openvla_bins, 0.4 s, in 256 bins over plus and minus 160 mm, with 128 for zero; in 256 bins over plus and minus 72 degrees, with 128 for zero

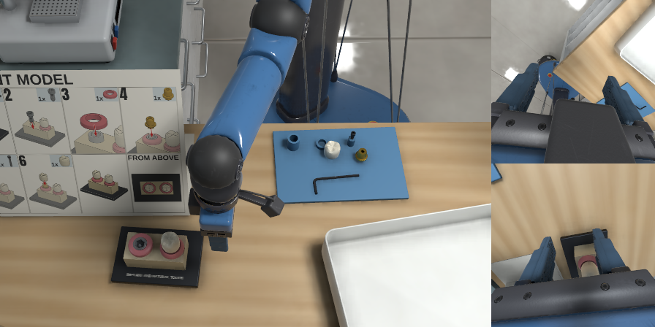R -41 111 1000, 1 51 86, -8 86 -51, 54. L 608 -89 940, 1 50 86, -83 49 -27, 94. Base. Camera 1039, -1 -51 -86

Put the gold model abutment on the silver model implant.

193 94 160 128 134 139 97 128 128 128 128 128 128 255 128 128 128
